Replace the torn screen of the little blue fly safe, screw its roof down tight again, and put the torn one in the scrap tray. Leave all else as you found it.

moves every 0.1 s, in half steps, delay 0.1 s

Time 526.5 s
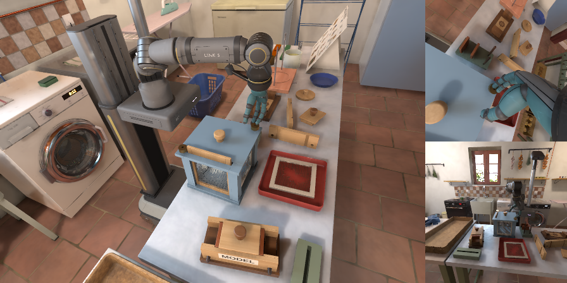C542 R519607388468585457551553568051t512508605i520571606m505571606e449560415

R523500498500334500500e517520497
R518500499500360500500e511516497
R513500502500408500500
R506500500500454500500
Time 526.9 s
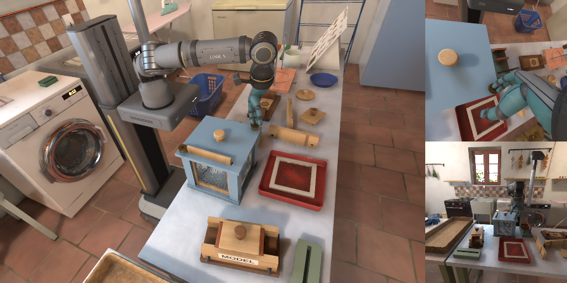C542 R523608387511585448483553583051t512508605i520571606m505571606e452563415

hold
hold
hold
R500512500
R500524500500508500500
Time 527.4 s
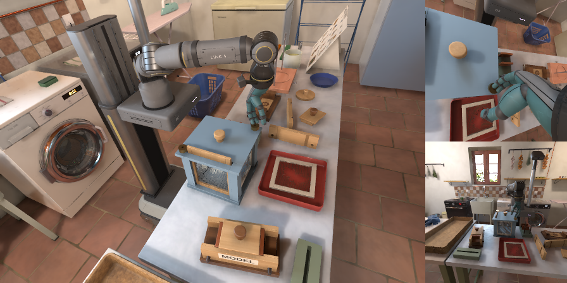C542 R524608387517585450473553580051t512508605i520571606m505571606e452563415

R493526498500550500500
R487516498500598500500
R483514497500638500500e487492498
R482512498500658500500i500505500e483488500
